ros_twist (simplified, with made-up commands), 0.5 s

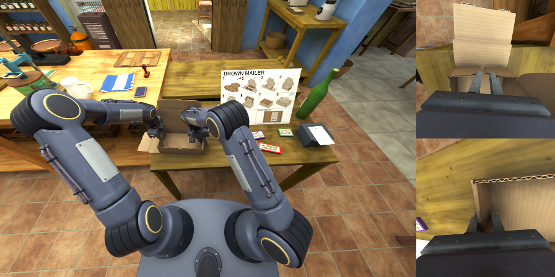R 501 42 28, 0 -27 -96, 2 96 -27, 24. L 510 290 62, 13 0 -99, 99 -2 13, 19. Base. Head 2 54. Camera 42 2 705, 58 2 -81, 4 -100 0

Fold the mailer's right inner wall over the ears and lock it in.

right_twist: {linear: {x: 0.001, y: 0.001, z: -0.001}, angular: {x: 0.00, y: 0.00, z: 0.00}}
right_gripper: {position: 0.034}
left_twist: {linear: {x: 0.001, y: 0.001, z: -0.001}, angular: {x: 0.00, y: 0.00, z: 0.00}}
left_gripper: {position: 0.021}
cmd_vel: {linear: {x: 0.000, y: 0.000}, angular: {z: 0.000}}
head: {pan: 0.00, tilt: 0.00}
